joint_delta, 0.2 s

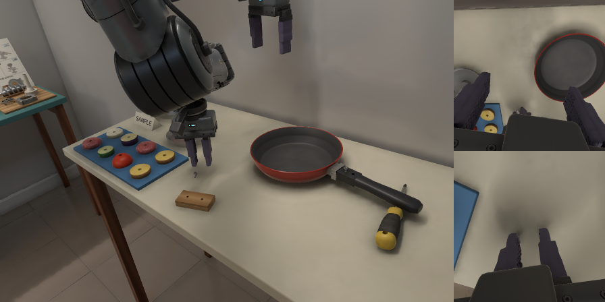R joints 14 13 -56 80 -59 -68 62, 289 -23 41, 0 0 -100, 76 -64 0, 25. L joints 29 -13 -29 73 15 -105 17, 534 -14 262, 0 0 -100, 0 -100 0, 94. Torso joints 693. Base. Camera -15 -672 475, 43 74 -51, 82 -56 -12

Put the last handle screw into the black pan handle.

R498496470492552507499500 L500500500500500500500500 B500500500
